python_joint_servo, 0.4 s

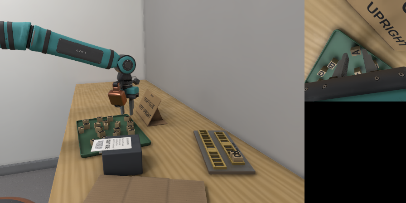R joints 0 6 103 0 71 136, 702 -1 869, 0 0 -100, 70 -72 0, 35. Base. Camera 376 -931 1191, 43 86 -27, 89 -45 -2
arm.servo_j([0.001, 0.099, 1.796, 0.001, 1.241, 2.371])
arm.gripper.move(0.035)
base.move(0.000, 0.000, 0.000)

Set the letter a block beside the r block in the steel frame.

arm.servo_j([0.003, 0.107, 1.812, -0.001, 1.218, 2.370])
